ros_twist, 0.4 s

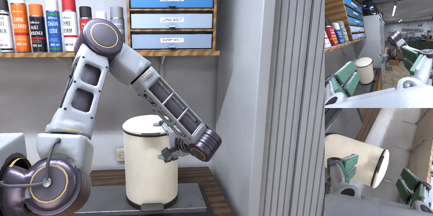R 458 -479 396, 84 51 -21, 18 11 98, 105. L 331 101 730, 18 -98 -8, -95 -19 23, 112. Camera -425 -439 709, 98 -5 -22, -5 -100 -1

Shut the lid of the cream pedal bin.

right_twist: {linear: {x: -0.002, y: 0.001, z: 0.001}, angular: {x: 0.00, y: 0.00, z: 0.00}}
right_gripper: {position: 0.105}
left_twist: {linear: {x: -0.002, y: 0.000, z: 0.000}, angular: {x: 0.00, y: 0.00, z: 0.00}}
left_gripper: {position: 0.112}
